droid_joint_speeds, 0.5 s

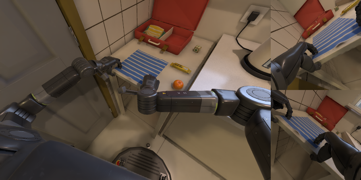R joints 78 7 -100 109 14 -92 107, 453 102 844, 33 15 -93, 94 2 34, 46, tips 15 17 124, 23 76 125, 7 81 125, -10 40 66, -21 39 60. L joints 19 57 -19 113 44 -44 19, 520 301 843, 34 -10 -94, -90 27 -35, 43, tips 15 -19 124, 24 -76 125, 6 -79 125, -10 -40 66, -22 -39 60. Torso joints 244. Base. Head 19 50. Camera 105 27 1322, 54 20 -82, 32 -95 -3

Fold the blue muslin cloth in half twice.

[-0.02, -0.04, -0.08, 0.02, -0.17, -0.09, 0.06, 0.65, 0.000, 0.010, 0.000, 0.000, -0.009, 0.000, 0.000, -0.009, 0.000, 0.000, 0.000, 0.000, 0.000, 0.000, 0.000, -0.20, 0.02, 0.11, 0.05, -0.10, 0.20, 0.04, 0.68, 0.001, -0.007, 0.000, 0.000, 0.013, 0.000, 0.000, 0.013, 0.000, 0.001, 0.000, 0.002, 0.000, 0.000, 0.000, 0.000, 0.000, 0.000, 0.000, 0.00, 0.00]
